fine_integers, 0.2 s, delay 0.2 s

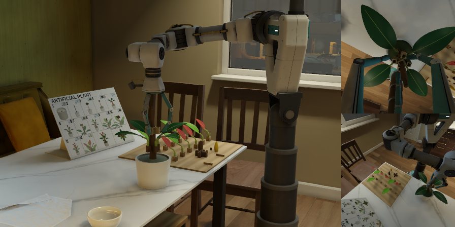R 484 -78 226, -1 2 -100, -58 -81 -1, 59, tips 0 -35 200, 33 19 200, -31 18 200. Base. Camera 656 1736 698, -13 -97 -22, -99 13 1
48396,-7803,22559,-29793,9519,268,5934,0,-3519,19987,3272,1851,19971,-3073,1762,19969,0,0,0

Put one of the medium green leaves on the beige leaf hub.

48411,-7803,24825,-29791,9518,269,5847,0,-3544,19983,3047,1811,19969,-3131,1801,19971,2,10,-1
